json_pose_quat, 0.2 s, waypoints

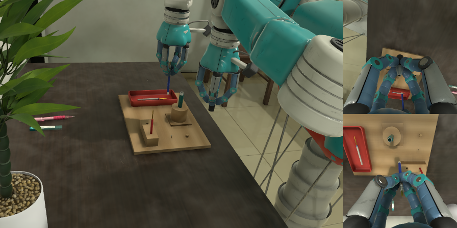R 487 -45 185, 0 0 -100, 54 84 0, 1, tips 0 -4 123, 6 0 123, 0 10 124, -7 0 123. L 403 111 192, 0 0 -100, 33 94 0, 7, tips 0 10 122, 11 0 122, 0 -10 123, -10 0 123. Base. Camera 570 714 516, -11 -85 -52, -99 7 10
{"right": {"position": [0.487, -0.045, 0.185], "rotation": [0.002, 0.283, 0.959, 0.000], "gripper": 0.001, "thumb": [0.000, -0.004, 0.123], "index": [0.006, 0.000, 0.123], "middle": [0.000, 0.010, 0.124], "ring": [-0.007, 0.000, 0.123]}, "left": {"position": [0.403, 0.111, 0.192], "rotation": [0.002, 0.169, 0.986, 0.000], "gripper": 0.007, "thumb": [0.000, 0.010, 0.122], "index": [0.011, 0.000, 0.122], "middle": [0.000, -0.010, 0.123], "ring": [-0.010, 0.000, 0.123]}, "base": [0.000, 0.000, 0.000]}

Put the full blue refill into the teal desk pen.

{"right": {"position": [0.457, -0.067, 0.192], "rotation": [-0.001, 0.283, 0.959, -0.002], "gripper": 0.000, "thumb": [0.000, 0.007, 0.116], "index": [-0.010, 0.001, 0.113], "middle": [0.000, -0.010, 0.111], "ring": [0.009, 0.000, 0.113]}, "left": {"position": [0.403, 0.110, 0.191], "rotation": [0.002, 0.166, 0.986, 0.001], "gripper": 0.000, "thumb": [-0.001, -0.002, 0.115], "index": [-0.006, 0.002, 0.112], "middle": [-0.002, 0.008, 0.112], "ring": [0.009, 0.003, 0.111]}, "base": [-0.001, 0.000, 0.000]}
